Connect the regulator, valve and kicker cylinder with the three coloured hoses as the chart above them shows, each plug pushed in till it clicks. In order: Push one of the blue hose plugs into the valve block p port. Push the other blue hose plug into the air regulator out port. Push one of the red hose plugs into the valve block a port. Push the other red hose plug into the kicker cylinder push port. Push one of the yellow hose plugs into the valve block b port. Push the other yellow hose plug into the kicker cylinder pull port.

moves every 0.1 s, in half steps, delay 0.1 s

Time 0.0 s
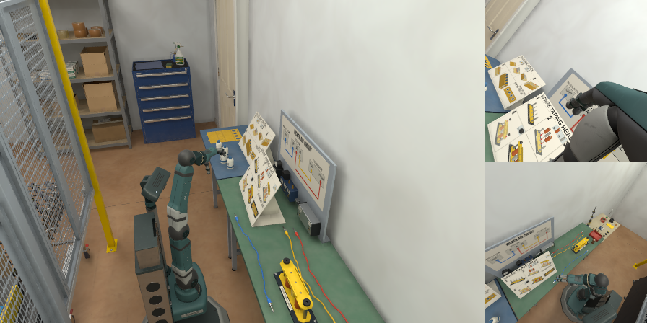C532 R466715595527588540556452568096t515488623i521606624m504606625e426769534

hold
R500498500e500498500
R500492500e500492500
R500482500e500482500
R500472500e498472500
R500464500e499464498
R500456500e503458505
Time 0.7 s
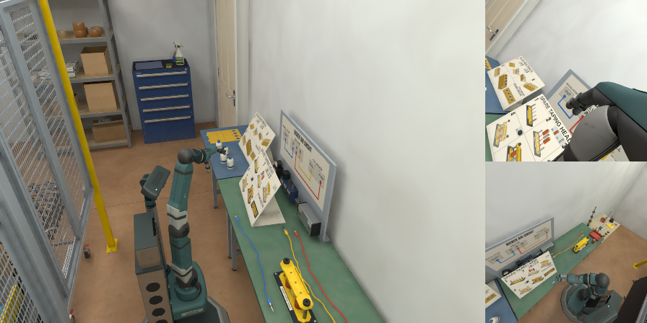C532 R466711595527588540556452568096t515488623i521606624m504606625e426764534

R500448500e516456520
R500446500e528456536
R500450500e526458535
R500454500e511458515
R500456500e499456498
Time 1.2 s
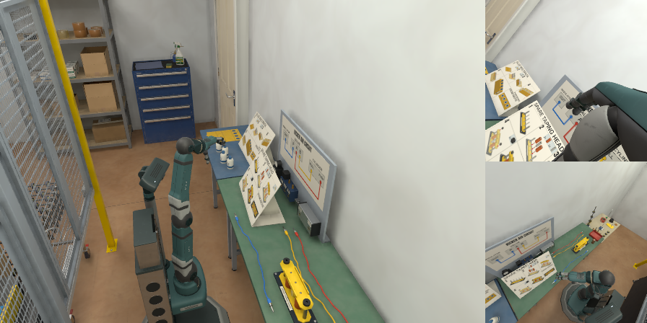C532 R466697595527588540556452568096t515488623i521606624m504606625e430753540

R500456500e497456495
R500456500e501456502
R500454500e508458510
R500456500e499456498
R502456500e500456500
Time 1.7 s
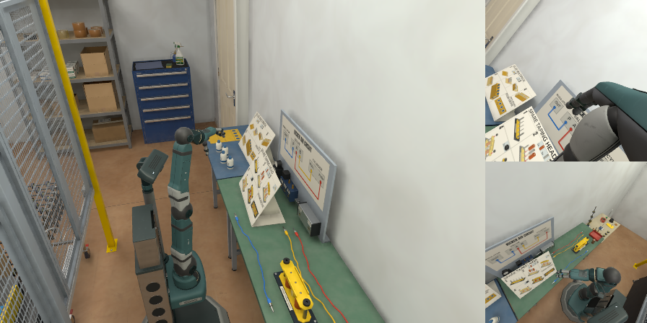C532 R466686595527588540556452568096t515488623i521606624m504606625e431741541

R499456498e494456492
R501456502e501456502
R500456500e494456492
R502456500e499456498
R499454498e505456505
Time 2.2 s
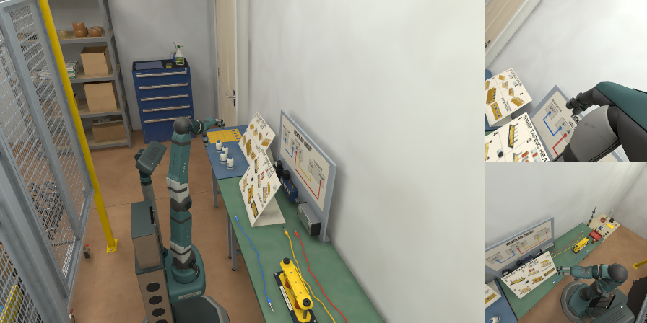C532 R466675595526588540556452568096t515488623i521606624m504606625e430729540

R500452500e506456508
R501454502e497454495
R500452498e498454500
R499454498e494454490
R501456502e494454490
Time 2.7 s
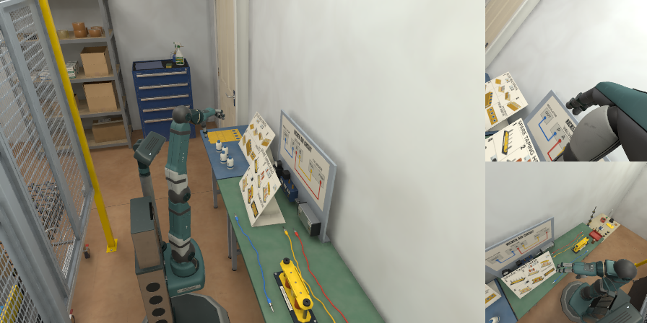C532 R466662595527588540556452568096t515488623i521606624m504606625e430717540

R498454500e499456498
R500454500e501456502
R502456500e500456500
R500456498e495456495
R500460500e481456475
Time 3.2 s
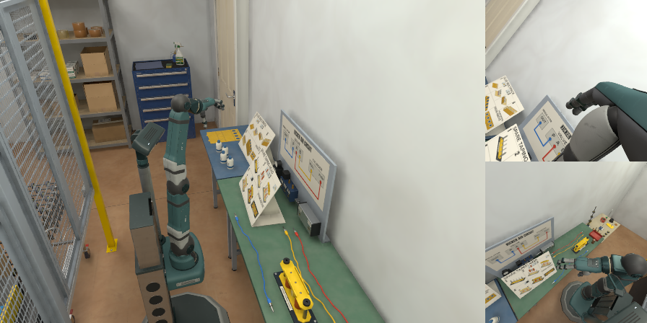C532 R466651595527588540556452568096t515488623i521606624m504606625e430706539

R500468500e467458457
R499478498e477470470
R499488498e492486490
Re501498502
hold
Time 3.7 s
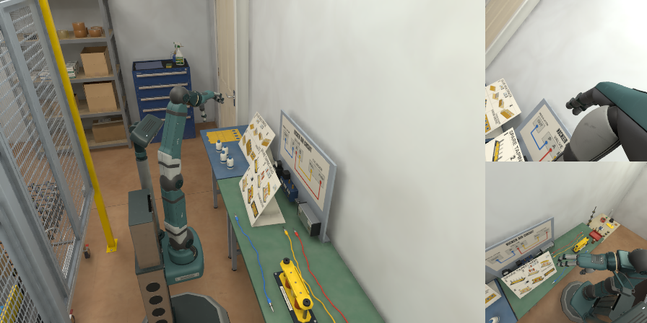C532 R466645595527588540556452568096t515488623i521606624m504606625e425699534

hold
hold
hold
R500498500e500498500
R500492500e500492500
R500484500e500484500
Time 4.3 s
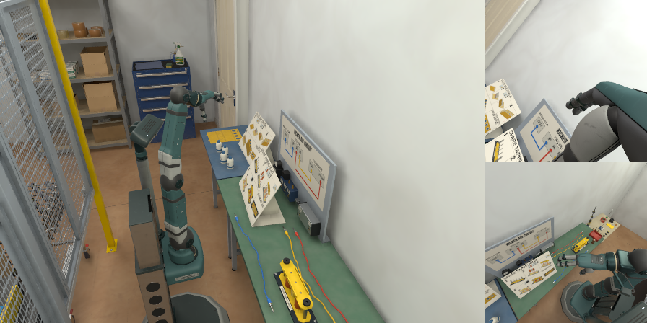C532 R466645595527588540556452568096t515488623i521606624m504606625e426699534

R500474500e500474500
R500466500e500466500
R500458500e504460507
R500450500e520458526
R500444500e534458545
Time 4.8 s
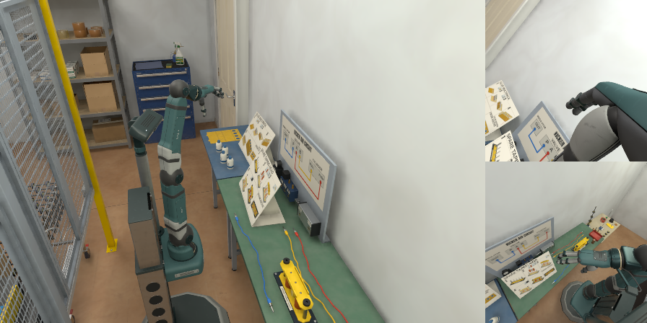C532 R466636595527588540556452568096t515488623i521606624m504606625e428690536

R502448500e523456530
R502452500e509456513
R499454498e499454498
R500456500e494454492
R500456500e497456495
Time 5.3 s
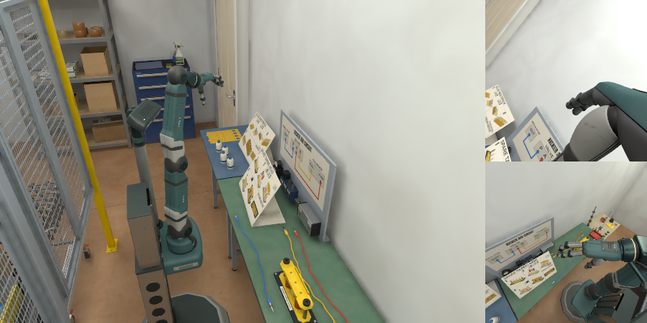C532 R466623595527588540556452568096t515488623i521606624m504606625e430678540

R500454500e504458507
R500456500e497456495
R501456502e500456500
R499452498e504456507
R500452500e506456508
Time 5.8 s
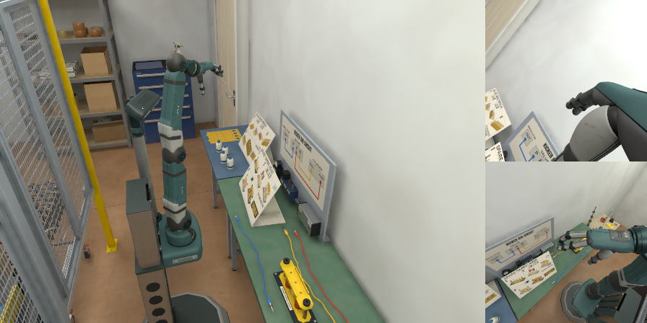C532 R466611595527588540556452568096t515488623i521606624m504606625e431666541

R502456500e494454492
R500456498e496456493
R499454498e503456505
R501454502e506456508
R501454502e500456500
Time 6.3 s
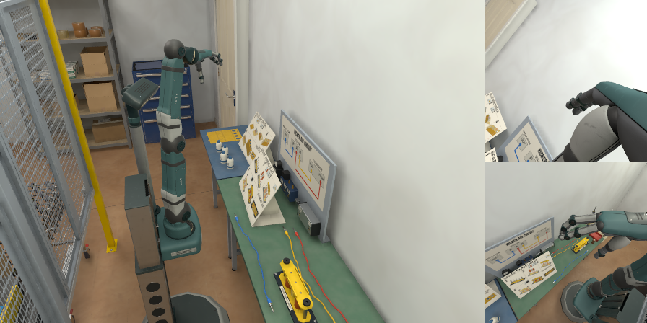C532 R466599595527588540556452568096t515488623i521606624m504606625e431655541

R499454498e492454490
R499454498e497454495
R500454500e501456502
R501456502e499456498
R500456500e497456495
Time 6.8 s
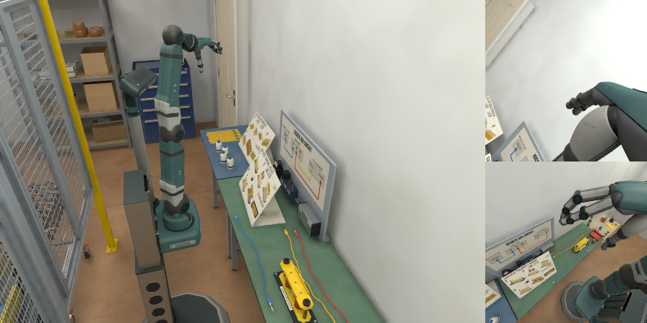C532 R466588595527588540556452568096t515488623i521606624m504606625e430643540

R499456498e499456498
R500456500e500456500
R501460502e486456482
R500468500e466456455
R499476496e470466462
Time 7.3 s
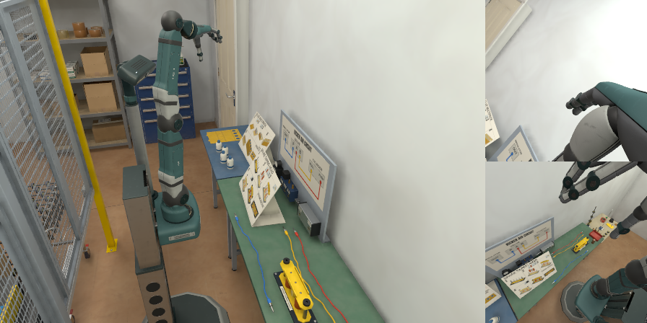C532 R466577595526588540556452568096t515488623i521606624m504606625e427631536

R499486496e487482485
hold
hold
hold
hold
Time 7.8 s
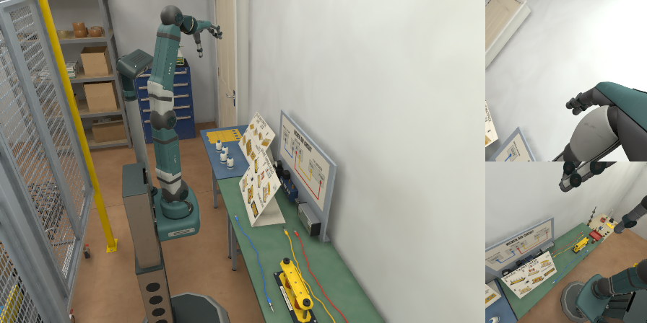C532 R466575595527588540556452568096t515488623i521606624m504606625e426629534

hold
hold
Ri501500500
Rm501500500
Ri502500500m502500500
Rm502500500
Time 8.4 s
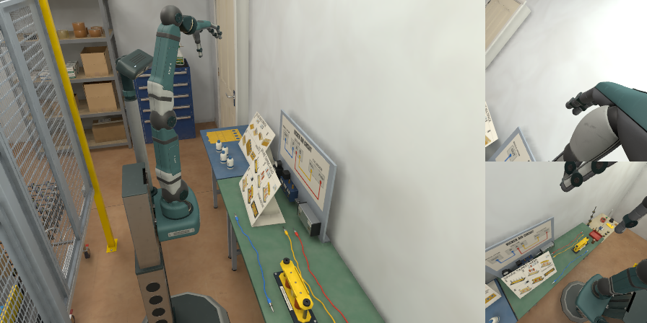C532 R466574595527588540556452568096t515488623i523605624m506606625e426629534

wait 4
R500496500e500496500
R500486500e500486500
R500470500e500470500
R500454500e511458515
R500444500e531456541
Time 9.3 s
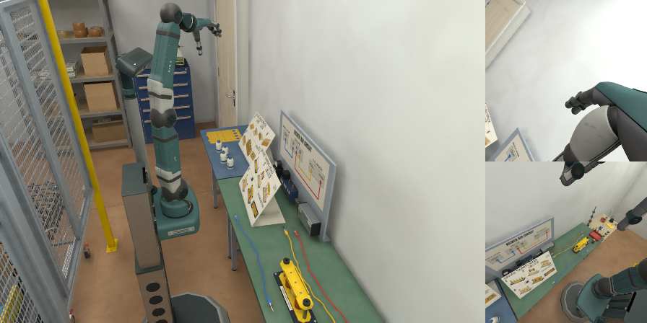C532 R466570595527588540556452568096t515488623i523606624m506606625e427624535

R500446500e530458538
R501454502e509458513
R500458498e492456490
R497466495e467456457
Re469472459
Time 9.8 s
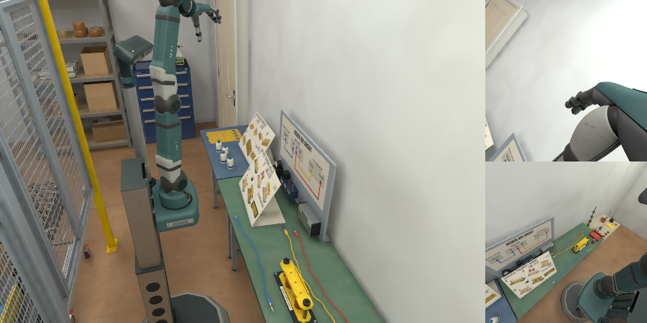C532 R466557595527588540556452568096t515488623i523606624m506606625e428612536

R500496500
hold
hold
hold
R506508491498504501500t500504501i501494501m500495500
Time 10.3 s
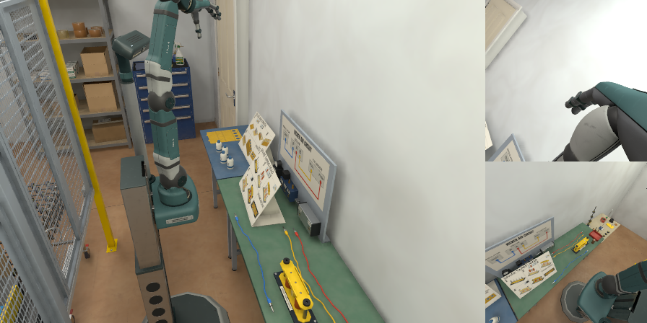C532 R466557595527588540556452568096t515488623i523606624m506606625e426611534

R516520483493508502500t500511501i501485501m500488500
R530532477489514503500t500512501i500486501m500488500
R539544468486518507500t500513500i500489500m500488500
R549556459483524510500t500512500i500489500m500488500
R556566450481528512500t500512500i500489500m500488500
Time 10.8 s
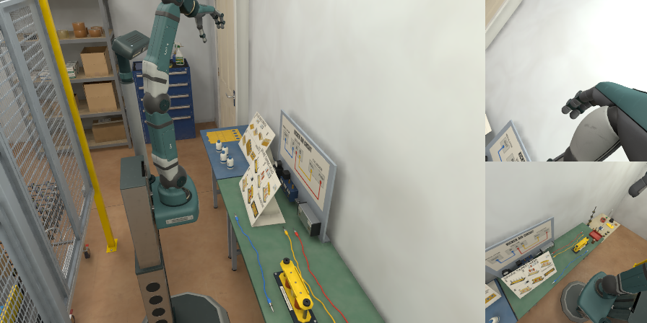C532 R473565589526592530565460565073t515503624i524589626m506592625e420612529

R559572444480530514500t500513500i500489500m500488500
R560574441482530516500t500511500i500495500m500489500
R558574438483532519500t500503500i500495500m500495500
R559574436485532519500t500502500m500496500
R559572434487532519500t500501500
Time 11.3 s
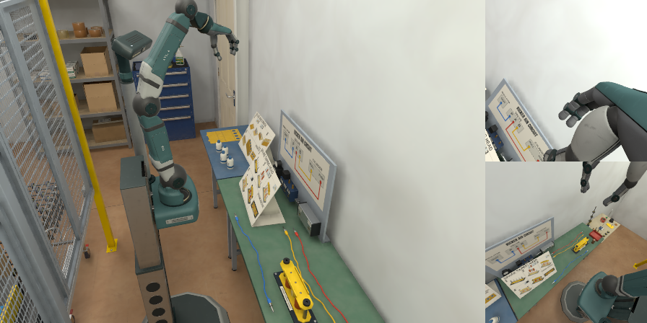C532 R487584575517598509584481550045t515517624i524576626m506576625e412613528

R546556447490526516500t501513498i499494499m500493498
R524528469t500504499i500497499m500498499
R508506485498504501500t499500500i500501500m500501500
Rt499495501
hold
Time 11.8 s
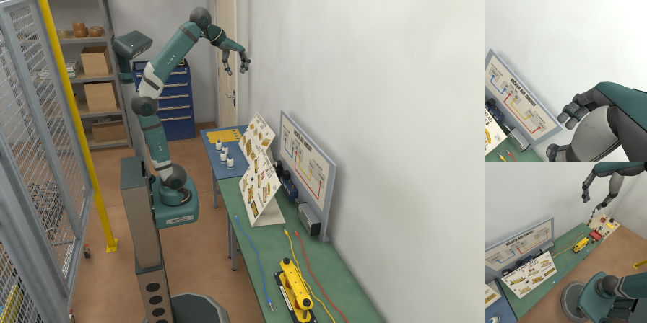C532 R494593566509600502592491538037t515521624i524573625m506573625e411613530

hold
hold
hold
hold
hold
R510508492499504504500
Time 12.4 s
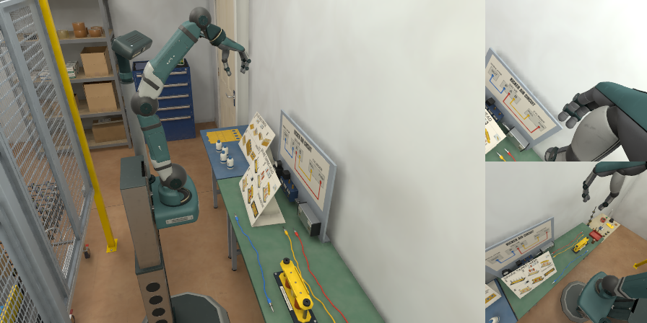C532 R494593566509600502592491538040t515519624i524575625m506574625e412613530

R519518482496508507500
R530532470493512511500
R539542460492516515500
R544554447493522519500
R547564435495526521500
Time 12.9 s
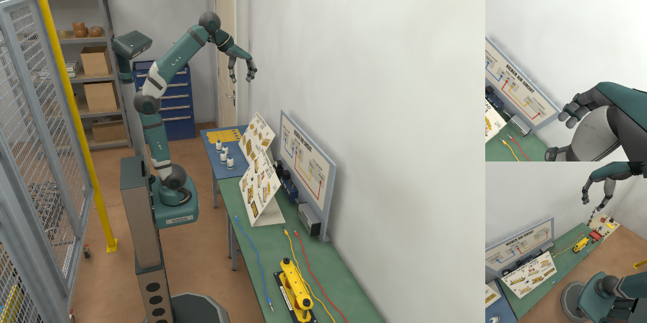C532 R501602558498600497596503527040t515519624i524575625m506574625e415612533

R547572427497528522500
R543574424497530520500
R540576421500530518500
R538576421500530518500
R534578420502530517500
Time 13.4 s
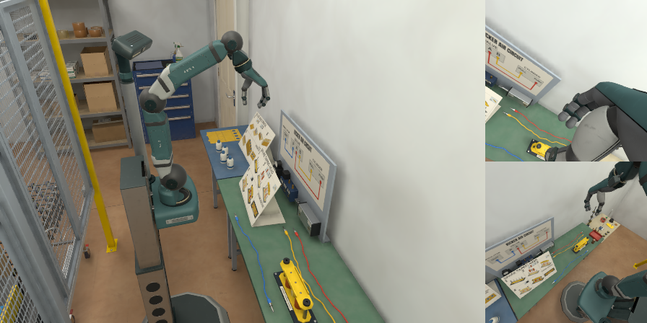C532 R511621541479598500598521501040t515519624i524575625m506574625e419611536

R532580419502532515500
R528580418505532514500
R526578420505532514500
R524580419505532512500
R524582419505530512500
